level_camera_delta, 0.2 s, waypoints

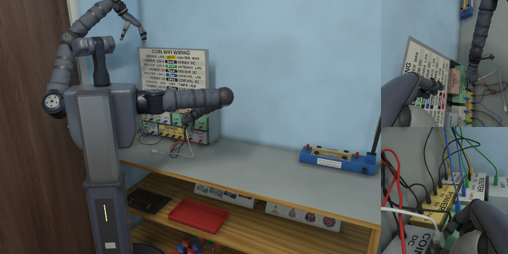R -25 701 1897, 25 71 66, -93 0 36, 2, tips 20 38 123, 15 63 125, 7 45 63, -10 43 56, -22 42 51. L -313 149 1768, -17 97 15, -98 -15 -15, 96, tips 15 12 123, 21 -106 124, 4 -106 125, -13 -107 122, -28 -104 102. Base. Camera 1599, -1 35 94, 100 3 0

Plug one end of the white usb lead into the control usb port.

R495489481500500500498t499506498i501492498m500500499r500500500l500500500 L500500500500500500500t500500500i500500500m500500500 B500500500
